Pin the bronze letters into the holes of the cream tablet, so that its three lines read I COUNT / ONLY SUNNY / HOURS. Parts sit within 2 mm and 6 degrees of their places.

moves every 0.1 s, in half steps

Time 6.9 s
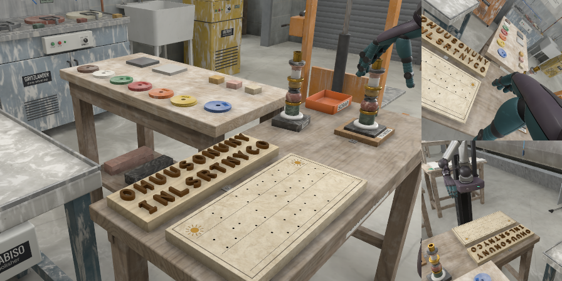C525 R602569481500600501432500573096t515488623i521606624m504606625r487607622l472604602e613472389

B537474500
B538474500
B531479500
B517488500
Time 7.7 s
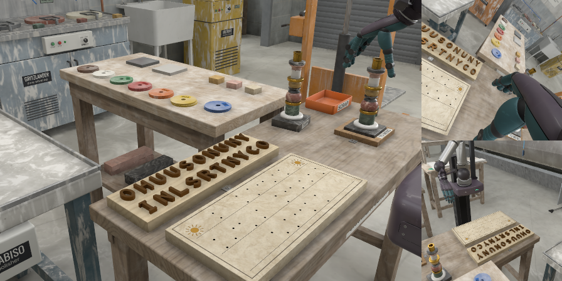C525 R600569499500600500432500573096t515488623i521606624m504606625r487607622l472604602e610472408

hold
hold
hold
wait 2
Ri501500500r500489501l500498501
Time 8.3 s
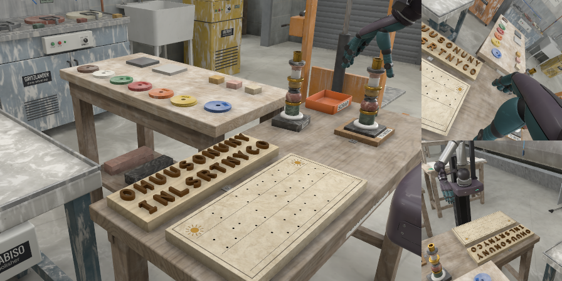C525 R600569500500600500432500573096t515488623i521606624m504606625r487607622l472604602e610472408

Ri502500500m501500500r500458494l502476507
Ri502500500m502500500r502437467l506446496
Rm502500500r503451448l507440468
Rl505463455
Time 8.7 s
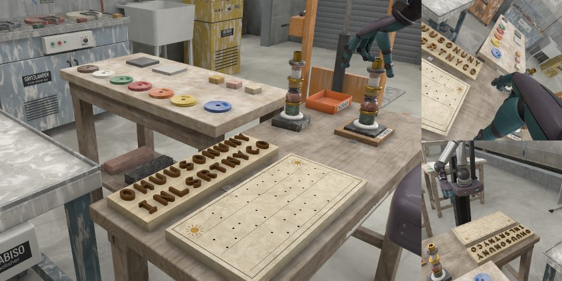C525 R600569500500600500432500573096t515488623i523606624m506606625r489543590l477549597e610472408

Rl501490465
Rl500500486
Rt500501500i500499500m500499500r500500495l500501495
R488508501t500512501i500485501m500488500l501501497
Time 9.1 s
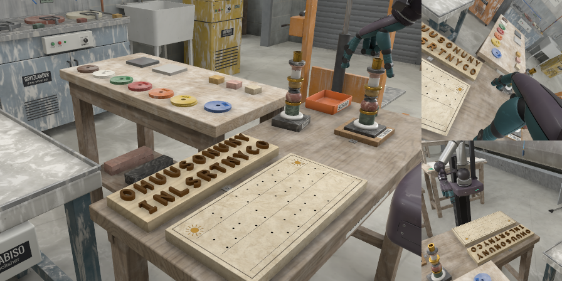C525 R600569500500600500432500573096t515488623i523605624m506606625r490540569l478538562e610472408

R470524502
R442546503500498500500t500514501i501487500m500488500l500500499
R416564505t500512500i501489500m500488500
R400574506500496500500t500511500i500495500m500488500
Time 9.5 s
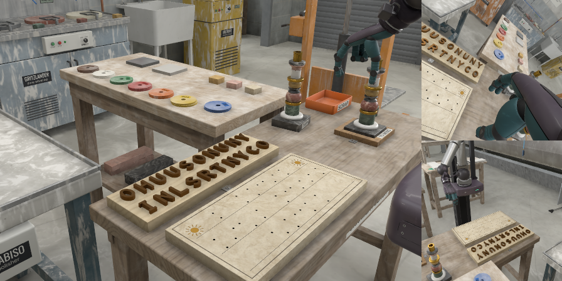C525 R591576501500600500431500572069t515505625i524587625m506590625r490540566l479539560e608473412

R392580506t500506500i500495500m500495500
R392582506t500501500i500499500
R392582506502498501500t500507500i500495500m500497500r500500499l500500499
R392580506502496501500t500499500i500499500m500499500r500501500l501500500
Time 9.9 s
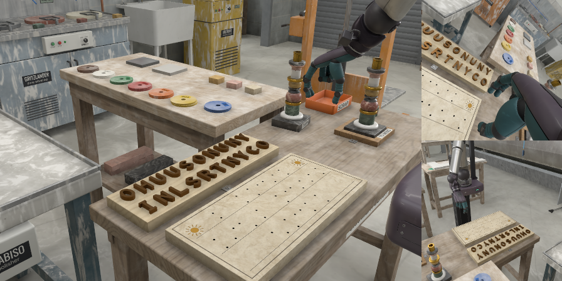C525 R573590502500600500430501571057t515511624i524582625m506584625r490540566l478539560e602476423

R392580506t500508500i500495500m500495500r500500499l500500499
R393580505t500499500i500501500m500499500r500500501l500500501
R392580506500498500500
R393580505500496500500e461554574
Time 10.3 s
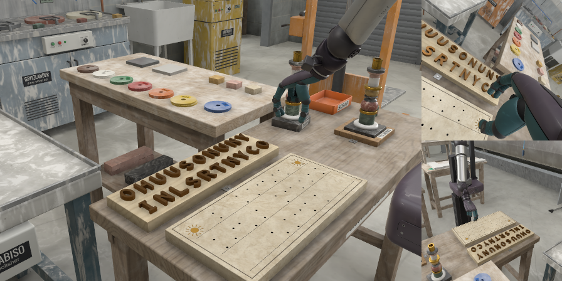C525 R554604503501600500429501570053t515514625i524581625m506581625r490540566l478539560e596483436

R392580506e461562574
R392580506502496501500e452566570
R393580509r500500499l500500499e431570554
R392578508
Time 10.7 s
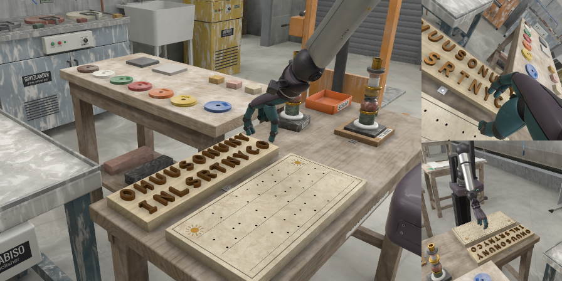C525 R535619505501600500427501568054t515512624i524582625m506582625r490540566l478539560e587494448

R392578508502498501500
R399574507502496501500
R410566507
R429552505
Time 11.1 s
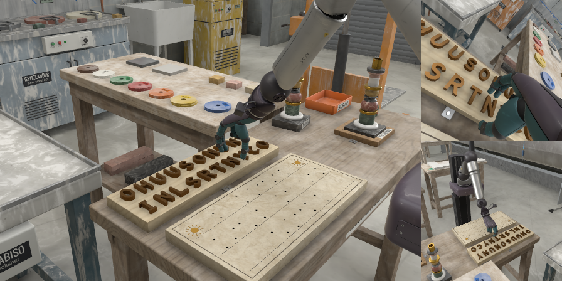C525 R517632506501600500426501567054t515512624i524582625m506582625r490540566l478539559e571507451

R448536504
R469522504
hold
hold
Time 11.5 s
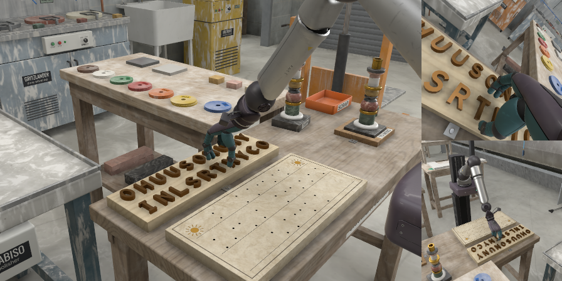C525 R510637507501600500426500567054t515512624i524582625m506582625r490540566l478539559e566513452

R500498500
hold
hold
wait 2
R504498497
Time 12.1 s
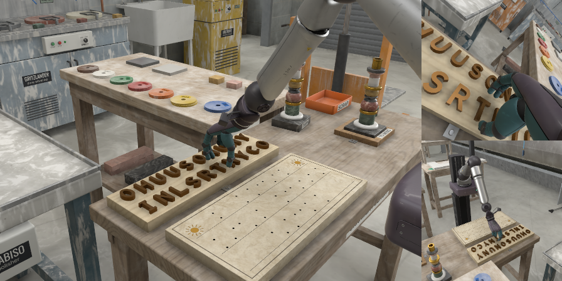C525 R510637507500600500426500567054t515512624i524582625m506582625r490540566l478539559e566514452

hold
hold
R504498497
hold
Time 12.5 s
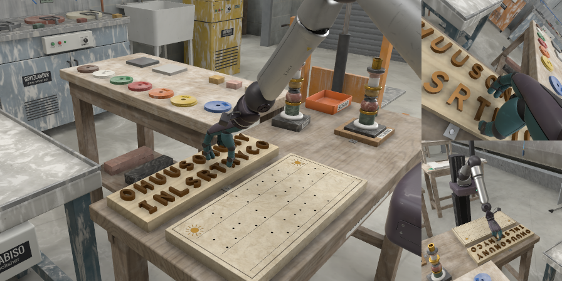C525 R510637507500600500426500567054t515512624i524582625m506582625r490540566l478539559e566513451

hold
R503498499
R501500498
R499506493
